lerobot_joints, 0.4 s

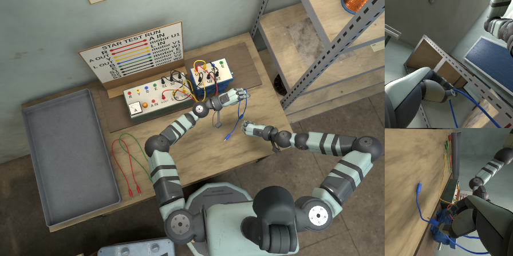R joints 97 54 43 123 -10 16 -151, 462 -109 946, 66 10 -75, 0 99 13, 10, tips 13 23 103, 13 55 104, 5 36 62, -8 34 55. L joints 79 18 56 69 -56 -20 -82, 549 -99 1084, 21 -91 -36, -8 36 -93, 0, tips 12 -35 104, 14 -41 105, 6 -38 53, -8 -37 47. Torso joints 816. Base. Camera 147 166 2268, 24 -2 -97, -10 -100 0
{"right_j1.pos": 96.7, "right_j2.pos": 54.4, "right_j3.pos": 42.7, "right_j4.pos": 123.1, "right_j5.pos": -10.4, "right_j6.pos": 16.4, "right_j7.pos": -151.3, "right_grip.pos": 12, "right_thumb_x.pos": 13.0, "right_thumb_y.pos": 23.2, "right_thumb_z.pos": 103.4, "right_index_x.pos": 13.4, "right_index_y.pos": 54.8, "right_index_z.pos": 104.4, "right_middle_x.pos": 5.4, "right_middle_y.pos": 36.4, "right_middle_z.pos": 61.6, "right_ring_x.pos": -8.2, "right_ring_y.pos": 33.8, "right_ring_z.pos": 54.8, "left_j1.pos": 78.7, "left_j2.pos": 17.6, "left_j3.pos": 56.0, "left_j4.pos": 69.2, "left_j5.pos": -56.3, "left_j6.pos": -20.1, "left_j7.pos": -82.0, "left_grip.pos": 0, "left_thumb_x.pos": 11.6, "left_thumb_y.pos": -34.9, "left_thumb_z.pos": 104.4, "left_index_x.pos": 14.2, "left_index_y.pos": -41.3, "left_index_z.pos": 105.0, "left_middle_x.pos": 5.5, "left_middle_y.pos": -37.6, "left_middle_z.pos": 53.2, "left_ring_x.pos": -8.2, "left_ring_y.pos": -36.6, "left_ring_z.pos": 47.3, "t1.pos": 815.7, "forward.pos": 0.0, "left.pos": 0.0, "turn_left.pos": 0.0}

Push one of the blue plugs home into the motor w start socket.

{"right_j1.pos": 92.2, "right_j2.pos": 50.8, "right_j3.pos": 45.0, "right_j4.pos": 112.4, "right_j5.pos": -14.7, "right_j6.pos": 5.9, "right_j7.pos": -142.2, "right_grip.pos": 17, "right_thumb_x.pos": 12.1, "right_thumb_y.pos": 20.7, "right_thumb_z.pos": 104.2, "right_index_x.pos": 12.5, "right_index_y.pos": 57.5, "right_index_z.pos": 105.4, "right_middle_x.pos": 5.2, "right_middle_y.pos": 36.4, "right_middle_z.pos": 62.5, "right_ring_x.pos": -8.2, "right_ring_y.pos": 33.8, "right_ring_z.pos": 54.8, "left_j1.pos": 78.8, "left_j2.pos": 17.7, "left_j3.pos": 55.9, "left_j4.pos": 69.5, "left_j5.pos": -56.3, "left_j6.pos": -20.0, "left_j7.pos": -82.1, "left_grip.pos": 0, "left_thumb_x.pos": 14.0, "left_thumb_y.pos": -50.8, "left_thumb_z.pos": 98.2, "left_index_x.pos": 17.0, "left_index_y.pos": -27.7, "left_index_z.pos": 99.3, "left_middle_x.pos": 5.6, "left_middle_y.pos": -37.6, "left_middle_z.pos": 53.1, "left_ring_x.pos": -8.2, "left_ring_y.pos": -36.6, "left_ring_z.pos": 47.3, "t1.pos": 815.7, "forward.pos": 0.0, "left.pos": 0.0, "turn_left.pos": 0.0}
